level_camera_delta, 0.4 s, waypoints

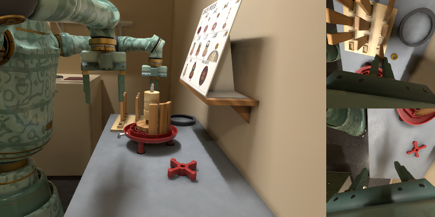R -151 131 613, 5 99 -12, 92 0 39, 76. L -35 190 1054, 0 100 -1, 100 0 4, 11. Base. Camera 362, 1 24 97, 100 -4 0

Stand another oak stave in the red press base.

R500500500 L554449364500491500489 B500500500
